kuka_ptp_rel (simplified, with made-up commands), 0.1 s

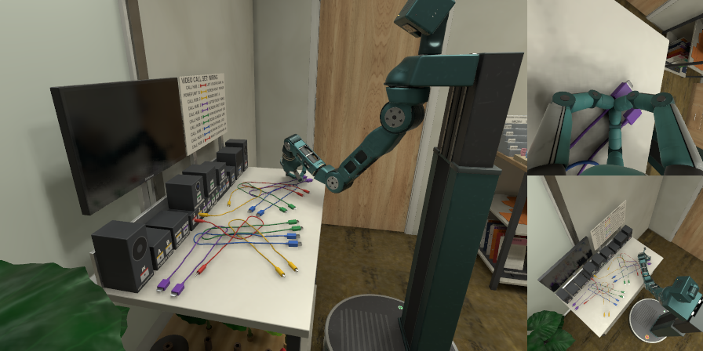R joints 33 31 91 -17 -90 146, 423 -363 6, -40 -42 -81, -90 32 29, 1, tips 0 -11 137, 6 3 134, -8 5 137. Torso joints 547. Base. Camera 297 1013 535, 21 -91 -35, -98 -22 -1

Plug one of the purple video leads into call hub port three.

PTP_REL {A1 -0.14, A2 0.40, A3 0.48, A4 -0.09, A5 -0.87, A6 -0.15}
GRIP(0.0)
SET_thumb({thumb_x 0.0, thumb_y 1.2, thumb_z 0.2})
SET_index({index_x -1.1, index_y -0.1, index_z 0.2})
